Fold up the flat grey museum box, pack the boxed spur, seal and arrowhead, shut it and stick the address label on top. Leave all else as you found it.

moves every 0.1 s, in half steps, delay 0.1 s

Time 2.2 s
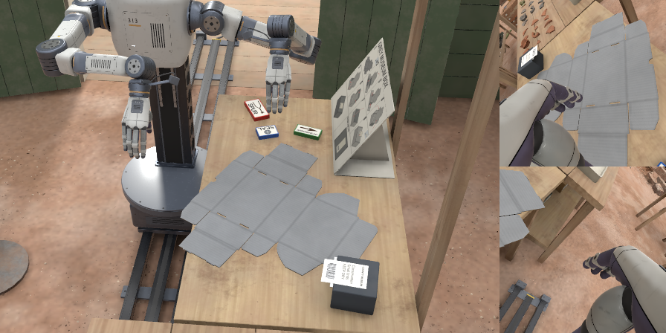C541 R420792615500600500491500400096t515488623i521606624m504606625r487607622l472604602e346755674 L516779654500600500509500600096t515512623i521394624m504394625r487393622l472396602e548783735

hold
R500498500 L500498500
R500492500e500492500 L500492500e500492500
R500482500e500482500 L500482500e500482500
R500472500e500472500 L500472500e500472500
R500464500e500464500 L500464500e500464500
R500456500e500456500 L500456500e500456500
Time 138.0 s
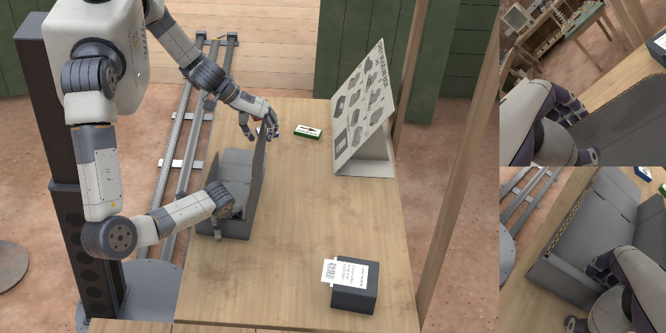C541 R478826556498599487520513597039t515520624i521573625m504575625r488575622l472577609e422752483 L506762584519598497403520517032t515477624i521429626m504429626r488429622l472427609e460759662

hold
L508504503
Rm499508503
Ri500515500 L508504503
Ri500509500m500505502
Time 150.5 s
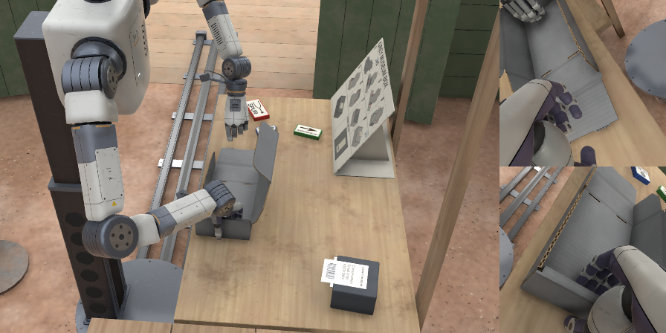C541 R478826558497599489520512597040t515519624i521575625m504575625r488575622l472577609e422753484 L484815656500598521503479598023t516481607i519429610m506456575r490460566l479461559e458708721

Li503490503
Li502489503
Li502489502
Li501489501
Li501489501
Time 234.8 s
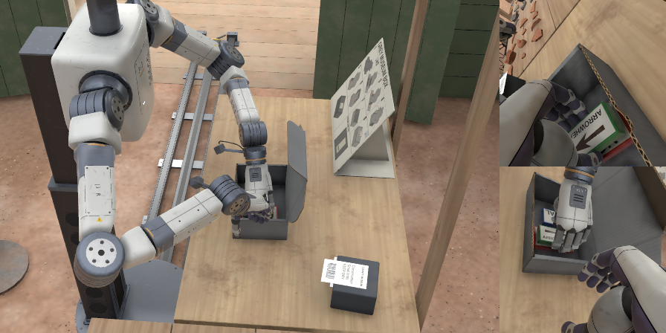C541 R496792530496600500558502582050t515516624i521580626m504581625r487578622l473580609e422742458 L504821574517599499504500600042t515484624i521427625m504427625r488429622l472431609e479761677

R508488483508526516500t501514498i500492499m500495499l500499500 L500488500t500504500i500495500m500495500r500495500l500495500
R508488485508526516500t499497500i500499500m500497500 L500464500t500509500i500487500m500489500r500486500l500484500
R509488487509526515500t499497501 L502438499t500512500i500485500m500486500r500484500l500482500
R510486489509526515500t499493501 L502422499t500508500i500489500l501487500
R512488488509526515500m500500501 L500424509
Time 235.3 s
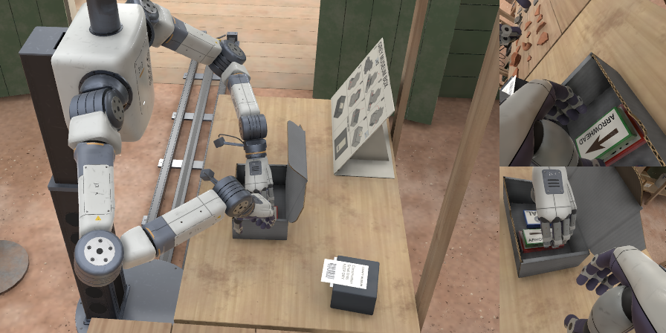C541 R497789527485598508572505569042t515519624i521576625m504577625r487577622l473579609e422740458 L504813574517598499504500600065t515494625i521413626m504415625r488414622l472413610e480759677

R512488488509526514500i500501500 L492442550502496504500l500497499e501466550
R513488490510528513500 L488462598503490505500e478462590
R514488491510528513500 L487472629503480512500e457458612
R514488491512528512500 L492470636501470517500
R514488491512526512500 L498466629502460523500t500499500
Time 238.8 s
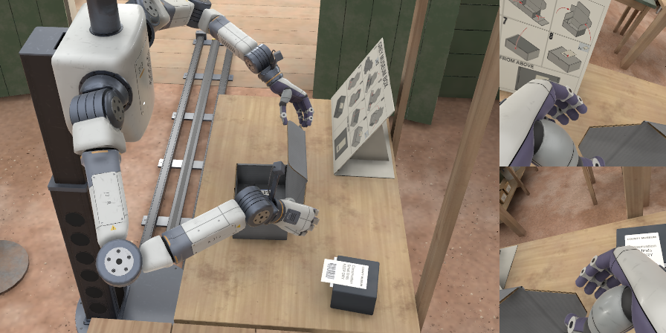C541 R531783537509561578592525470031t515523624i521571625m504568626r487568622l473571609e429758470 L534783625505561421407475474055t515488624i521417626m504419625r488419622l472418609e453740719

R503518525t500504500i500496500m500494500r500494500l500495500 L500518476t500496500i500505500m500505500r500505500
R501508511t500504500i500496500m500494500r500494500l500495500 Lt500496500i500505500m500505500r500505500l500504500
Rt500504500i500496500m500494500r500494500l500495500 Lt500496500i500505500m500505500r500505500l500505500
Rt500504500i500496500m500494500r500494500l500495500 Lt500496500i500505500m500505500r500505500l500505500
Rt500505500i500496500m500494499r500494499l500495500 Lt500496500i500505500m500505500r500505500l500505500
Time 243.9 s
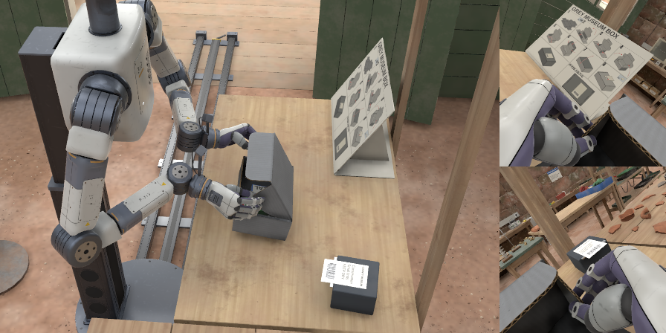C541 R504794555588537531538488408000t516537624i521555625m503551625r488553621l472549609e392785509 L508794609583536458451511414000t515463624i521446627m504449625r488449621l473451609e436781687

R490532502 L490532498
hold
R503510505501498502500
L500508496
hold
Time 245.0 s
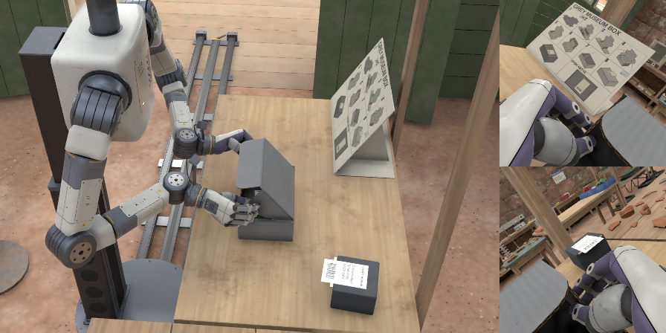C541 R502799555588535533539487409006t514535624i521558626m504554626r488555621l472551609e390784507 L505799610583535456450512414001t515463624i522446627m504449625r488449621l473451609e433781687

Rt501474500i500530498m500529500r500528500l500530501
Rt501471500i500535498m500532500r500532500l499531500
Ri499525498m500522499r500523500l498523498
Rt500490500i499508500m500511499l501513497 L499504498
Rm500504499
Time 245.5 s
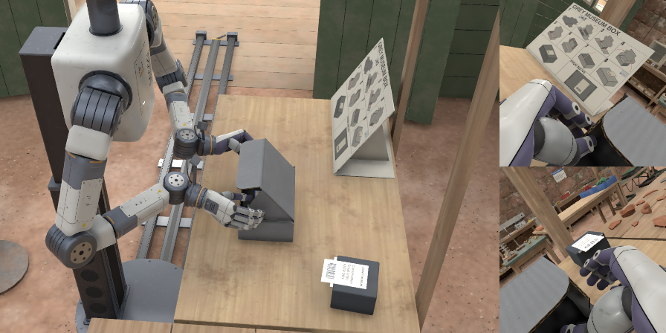C541 R502800555588535533540487409074t515503624i521595624m504589626r488590622l471589609e390784507 L506799610583535457450513415001t516463624i523446627m504450624r488449621l473451609e433781687

Ri500497502l502503499
R497500499i500498501
R481498498
R467494491499500503500
R475486456502494519500e482470442 Li497513495m500501500
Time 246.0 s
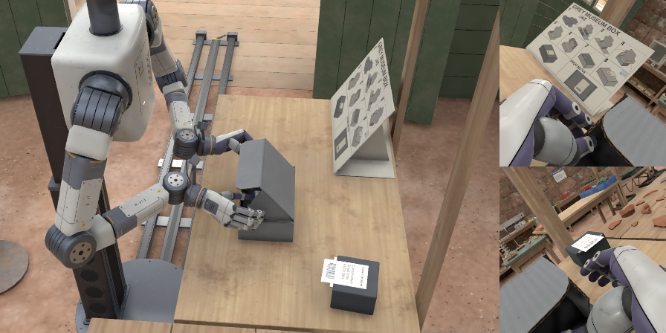C541 R500800555587536533540487409075t515502625i521592626m504592625r488592621l473594608e387783506 L506799610583535456450513415000t516463624i523446627m504450624r488449621l473451609e433781687

R497476422503486536500e506452400
R525466416500476547500e548444374 L501504497501502502500
R541462437492468550500e586440376
R560456463483458545500e620438387
R573450482479452541500e636432404
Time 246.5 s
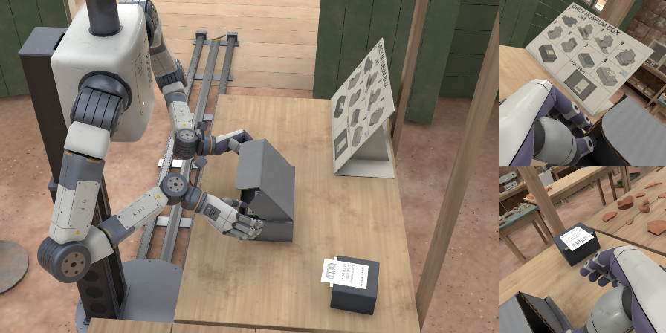C541 R502794540566560545556500417075t515502625i521592625m504592625r488592621l473594608e400770480 L505799609583535456450513415000t515463624i520447626m504450625r488449621l473451609e433781687

R575446490477448535500e636428422
R564444495476448533500e625426442
R540444506473448532500
R519442522471452533500
R504444547470454536500
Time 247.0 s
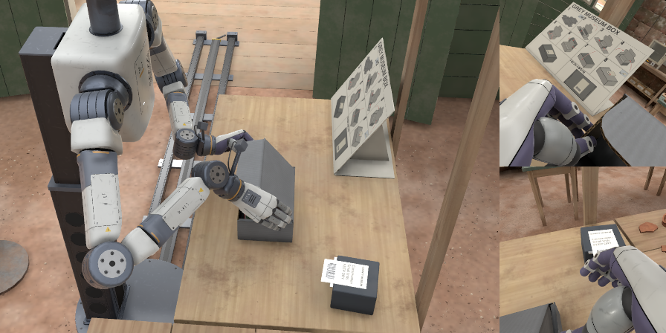C541 R514781539525584549585506447075t515502625i521592625m504592625r488592621l473594608e429755467 L505799609583535456450513415000t515464624i520447626m504450625r488449621l473451609e433781687

R499448569469454537500
R494456587466454536500
R491466595466458531500
R488484589469464523500
R491504575474470516500
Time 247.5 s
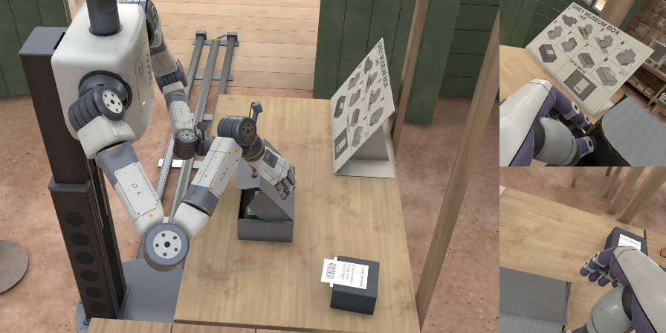C541 R512771556485596526595521476075t515502625i521592625m504592625r488592621l473594608e461754484 L505799609583535456450513415000t515464624i520447626m504450625r488449621l473451609e433781687

R492520563479476512500e563486555
R494530558483480510500e552478542
R494538554486482509500e540486539
R493544552490486507500
R492546545493490503500
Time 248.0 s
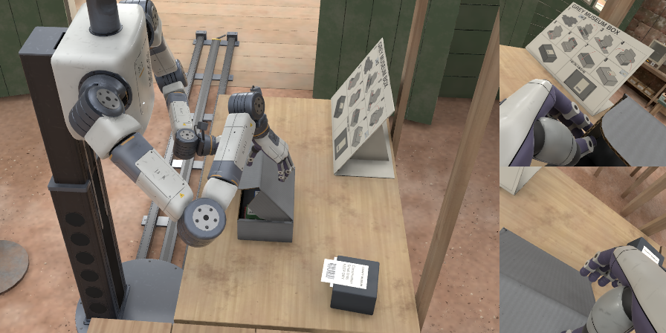C541 R509776569474596507596527490075t515502625i521592625m504592625r488592621l473594608e472751494 L505799609583535456450513415000t515464624i520447626m504450625r488449621l473451609e433781687

R493546541494492501500
R497532526
hold
hold
hold
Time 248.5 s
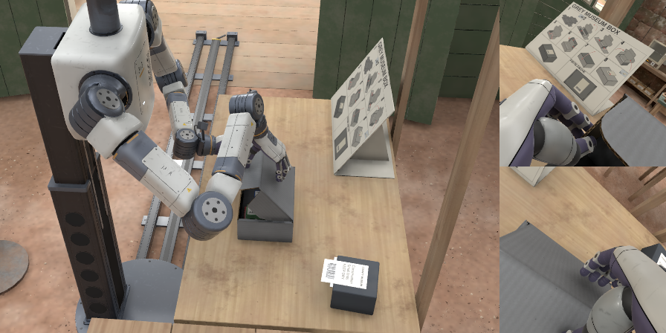C541 R508785577472596501596528494075t514501625i521592625m504592625r488592621l473594608e474754501 L505799609583535456449513415000t515464624i520447626m504450625r488449621l473451609e433781687

hold
hold
R502502499
Rt501501500
hold
hold
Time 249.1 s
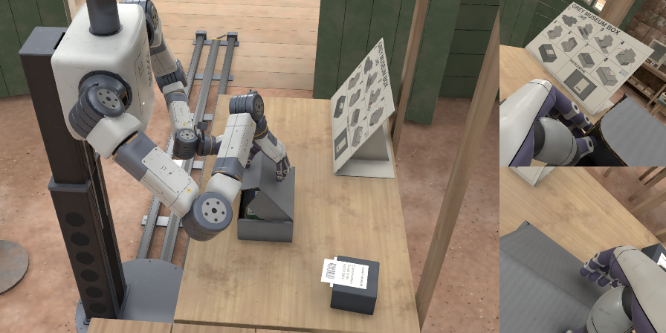C541 R508785577472596502596528494075t515501624i521592625m504592625r488592621l473594608e474754501 L505799609583535456449513415000t515464624i520447626m504450625r488449621l473451609e433781687

R496504495501502506500t501499500i500489500m500488500r500488500l500489502 Lt500495499i500506498
R494506492500502509500t500499500 L497504499t500499500i500501500m500501500
R494508492500502500500i500489500m500488500r500488500l500487501 L484506503t500502500i500498500m500498500r500498500l500498500
R496508495500500485500t500501500i500498500m500501500r500496500l500496500 L470506512499502503500t500504500i499495500m500495500r500495500l500495500
R493510499499500474500t500507501i500501500m500501500 L472500539498506510500t500510499i500488499m500487500r500490500l500488500e489472552
R492512502496500469500t500510501i500501500 L486490566496510520500t500510499i500486500r500492500l500487500e498446585
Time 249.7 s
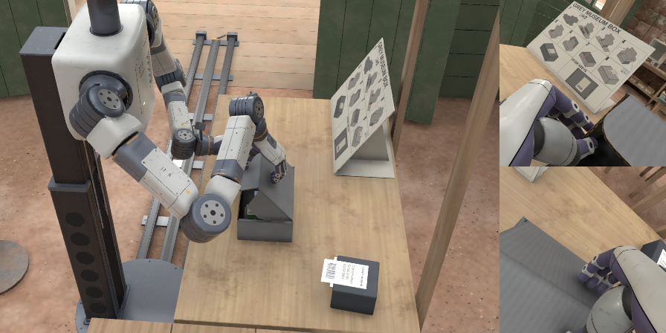C541 R507786576475597502597525493066t516500624i521580626m504581625r488579622l473580610e472755499 L502800611582536455449512415008t515468625i520444626m504447625r488446621l473448609e431780691

R495512503496500469500 L501482583497516528500t500507498i501493499m500491500r500491500e507418609
R499512503497500470500t499507500i500498500m500498500r500498500l500499500 L512476583499522531500t500501499i501499499l500493500e512400611
R503510501499500474500i500497500m500497500 L521474574506526528500t500496500r499496500l500496500e521390603
R502510499499500474500t500505500m500497500r500497500l500498500 L531472563513530523500t500495501i500501500
R502512499499500474500t501505500i500496500m500496500r500497500l500496500 L544474552517530518500t500496501
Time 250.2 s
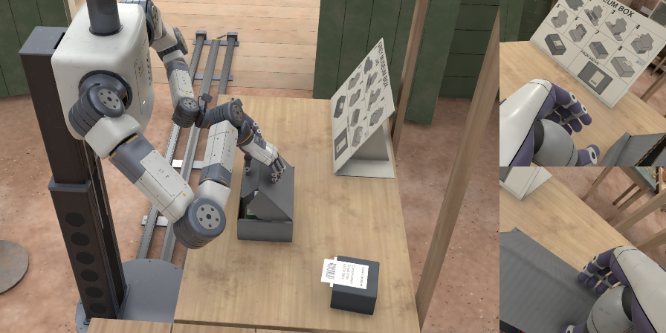C541 R507788576499600500600501493056t514509625i521579626m504580625r488577622l473580610e469757497 L503796628564552444434500425023t515474624i521435625m504436625r488435621l473434609e435756716

R500510500499500483500t501505500m500496500r500496500 L535482532512520512500
Rt501506499i500496499r500496500l500496500 L519492513
Rt501507499i500496499m500496499r500496500l500496500
Rt501507499i500496499m500496499r500496500l500496500
R500500500t500507500i500496500m500496500r500496500l500496500 L500500500500500500500
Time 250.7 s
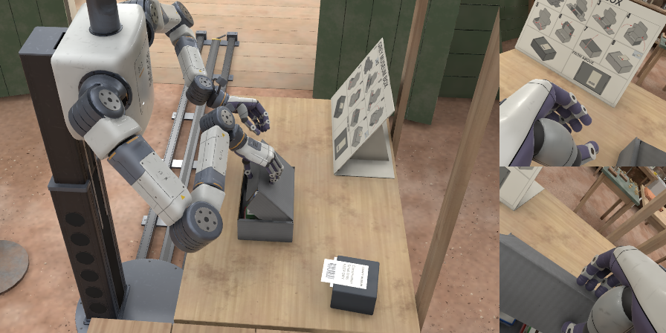C541 R507789576508600499599492493047t515513624i521575625m504576625r488572622l473575610e468758496 L508794634553560441426500433020t515471624i521435626m504436625r487435621l473434609e437748721

R500502500500500496500i500496500r500499500 L508496507503504503500
R497504499500500491500t500507500i500496500m500497500r500499500l500498500 L518492516507510506500
R493512499500500485500i500496500m500496500r500498499l500498500 L534486522512518508500
R485520500497500479500 L549486526517526512500
R478528501496502473500 L552486522519532513500
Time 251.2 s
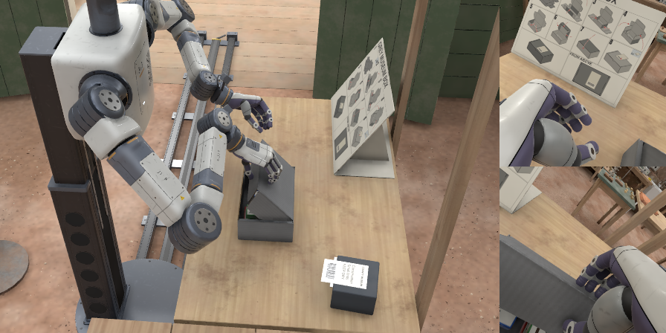C541 R507790576515599499599485493043t515515625i521572625m504573625r488571622l473570610e466760496 L512792637546566440421500439020t515471624i521435626m504436625r487435621l473434609e439740724

R476534500498502468500t500506499 L549488515519532513500
R474540501499500465500m500498499r500500501 L538492506520534510500
R474542501498500463500t500504500i500499500e471524500 L531494501520534510500
R478540501497500466500t500502500 L528496498519536509500
R485538500497500470500t500501500i500499500m500499500r500499500 L525498497521536508500
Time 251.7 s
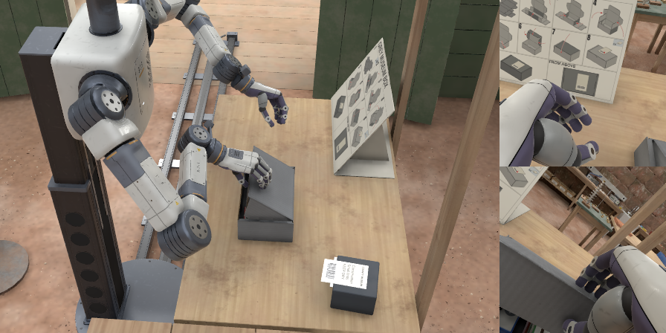C541 R502797576542591497591458493043t515515624i521572625m504573625r488570622l473569610e459765496 L521790639523579443407500463020t515471624i521435626m504436625r487435621l473434609e444732726

R489534501497500475500i500500499 L524498495520536506500
R491530500499500478500 L522498494520534504500
R494522501500500485500t501504500i500499500 L516498497514526502500
Rt501508499i500497500m500498499 L508500498
hold
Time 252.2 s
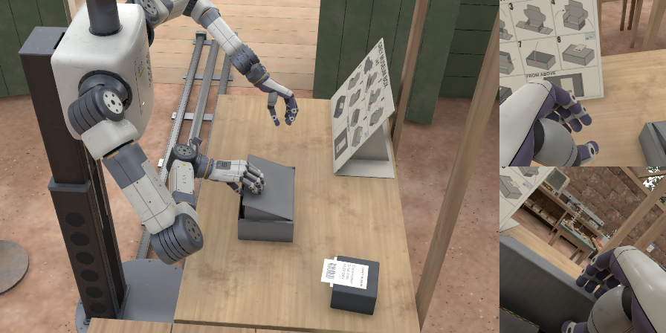C541 R500803576557582496582443494045t515513624i521573625m504573625r488570622l473569610e456769497 L525790639506587451401500488020t515471624i521435626m504436625r487435621l473434609e449729725

Rt501509499i500496499m500496499r500498499l500498500
R502502499 L500500500500500500500
hold
Ri500496500r500499500
hold
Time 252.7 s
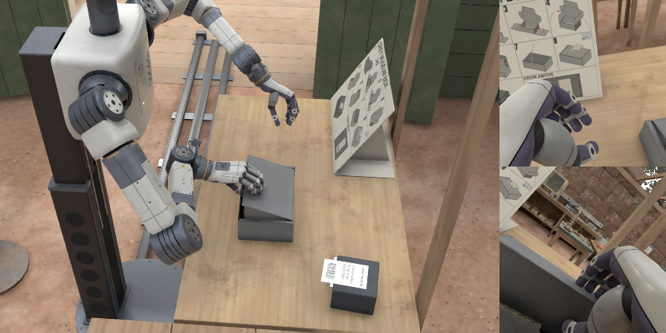C541 R500803576557582496582442494043t515514624i521572625m504573625r488570621l473568610e456769497 L525790639505587451401500489020t515471624i521435626m504436625r487435621l473434609e449729725

R502502504500500509500t500504500i500498500m500498500 L504502498504508500500
R501500511502500523500t500499500i500500499m500500499r500499500 L509500496512520501500
R500500513503500536500t500498500i500502500m500502500r500502500l500502500e517494508 L515500495515532500500
R497502512504500542500t500497500i500504500m500504500r500504500l500505500e518492505 L517498494517536499500
R494504507503500545500t500495500i500510500m500510500r500513500l501513500e514490502 L515500495519538498500
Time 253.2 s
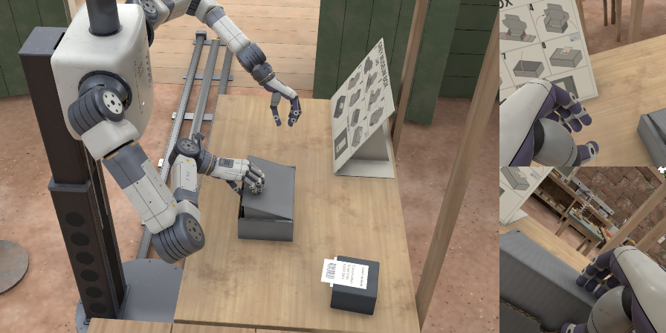C541 R499803578541591497591459493049t515511624i521575625m504576625r488572622l473569610e458768498 L527790638498591459400500506020t515471624i521435626m504436625r487435621l473434609e453728723

R490506502502500543500t500496500i500512500m500511500l500518500e508492498 L512498492519536498500
R491508500504500542500t500499500i500511500m501510500r500510500e508492498 L509498491518536496500
R493512499504500542500i500508500e508494498 L508498490517536494500e528486489
R497512499504500542500i500502500e509492500 L506500489517538494500
R500510500503500540500i500498500 L505500491515538495500
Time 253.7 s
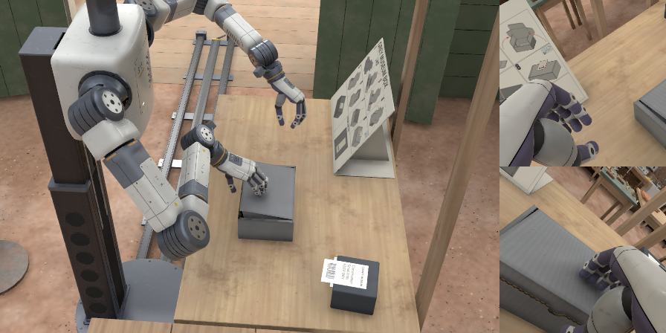C541 R496805579507600500599493492065t515509624i521588625m504589625r488584622l473587610e460766497 L529790636491596475407500536020t515471624i521435626m504436625r487435621l473434609e460725721

R500508500503500534500i500496500m500499501 L501500493512530497500
R501508502501500526500m500497501 L500500496507518497500
R500508500501500517500m500495500
R500510500m500494500
R500512500m500495500
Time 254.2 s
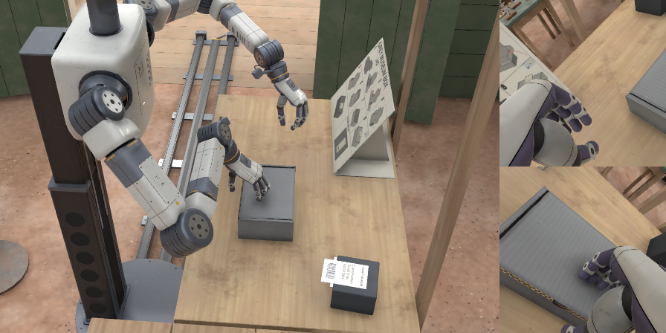C541 R496807579488599501599512493062t515509624i521585625m504587625r488585622l473587610e462765498 L529790636490598482413500549020t515471624i521435626m504436625r487435621l473434609e462724720

Rm500496500
hold
Rm500497501
R497508499
Ri501501501m499499501
hold
R497504499t500506500i501494500m499493500r500494500l500496500
